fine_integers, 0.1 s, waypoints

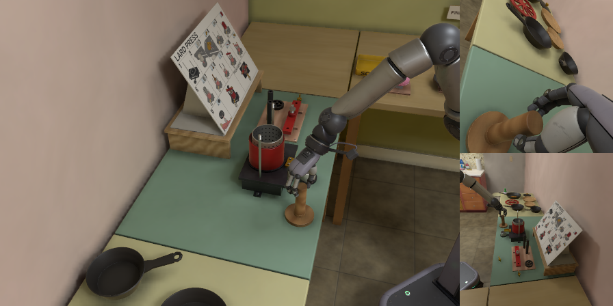R 504 -283 110, 0 0 -100, 100 8 0, 32, tips 13 17 104, 20 62 105, 5 62 105, -8 34 56. Base. Camera 1021 376 943, -33 -69 -65, -88 46 -5
50382,-28299,11029,21270,23088,-20,3242,1274,1652,10415,1968,6159,10524,521,6150,10500,-849,3364,5587,0,0,0

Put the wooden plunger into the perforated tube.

50329,-28300,11101,21269,23086,-21,2807,1265,1812,10411,1969,5957,10523,522,5852,10499,-848,3343,5538,-44,-16,2
